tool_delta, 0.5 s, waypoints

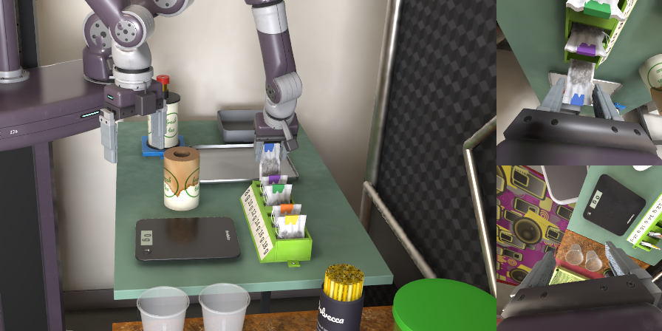R -183 512 1152, 0 100 0, 72 0 69, 94. L 85 668 1503, -6 90 43, -99 1 -16, 53. Base. Camera 793, 2 42 91, 100 -5 0

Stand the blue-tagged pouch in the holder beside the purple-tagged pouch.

R500500500 L530500525499511500499 B500500500
